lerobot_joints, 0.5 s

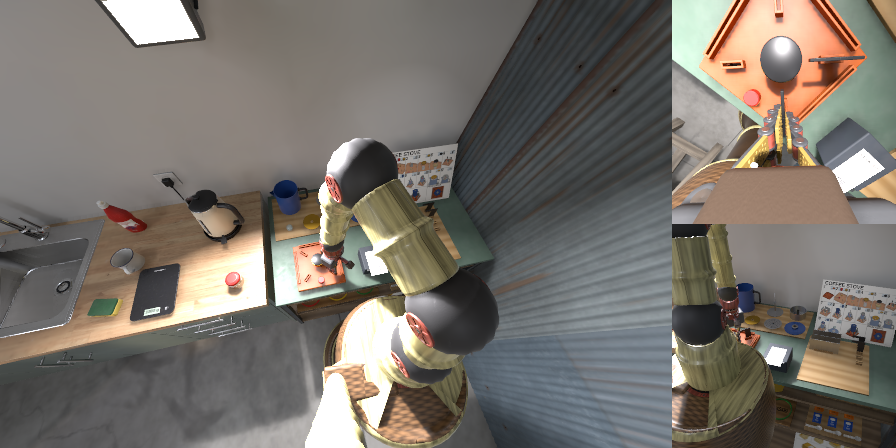R joints -26 13 50 108 0 9 -24, 367 162 950, -1 -1 -100, 77 -64 0, 3. Torso joints 421. Base. Camera 43 187 1895, 50 -6 -87, -11 -99 0
{"j1.pos": -25.6, "j2.pos": 13.1, "j3.pos": 50.5, "j4.pos": 108.1, "j5.pos": -0.4, "j6.pos": 8.6, "j7.pos": -24.4, "grip.pos": 2, "t1.pos": 420.5, "forward.pos": 0.0, "left.pos": 0.0, "turn_left.pos": 0.0}

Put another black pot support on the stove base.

{"j1.pos": -25.7, "j2.pos": 14.1, "j3.pos": 51.0, "j4.pos": 107.3, "j5.pos": -0.4, "j6.pos": 7.8, "j7.pos": -24.4, "grip.pos": 0, "t1.pos": 420.5, "forward.pos": 0.0, "left.pos": 0.0, "turn_left.pos": 0.0}
